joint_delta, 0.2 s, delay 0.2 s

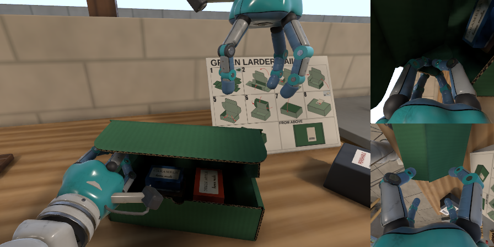R joints 86 30 -62 89 94 -101 125, 438 -52 1018, -9 1 -100, 66 -75 -7, 85, tips 0 -49 123, 49 0 123, 0 49 123, -49 0 123. L joints 26 37 -76 119 -57 -87 142, 428 169 884, 100 7 -3, 3 -75 -66, 0, tips 0 8 121, 9 0 123, 0 -5 122, -5 0 123. Torso joints 450. Base. Head 7 25. Camera 168 12 1075, 90 12 -42, 13 -99 0

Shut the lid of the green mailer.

R524360469345515518473501t500500500i500500500m500500500r499500500 L500499500495503501502499t499483489i462495462m498539448r542497444 T501 B500500500 E500501
